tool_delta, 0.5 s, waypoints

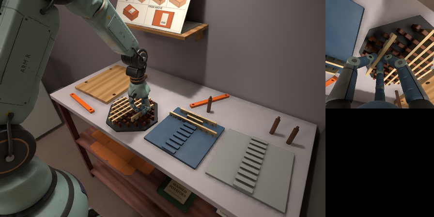R -108 539 660, 1 100 -1, -73 2 68, 4, tips 0 -14 147, 5 5 146, -7 5 145. Camera 1455, -2 63 78, 100 3 0

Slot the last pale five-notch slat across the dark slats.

R500500516502499500496t500511494i490492493m509494495
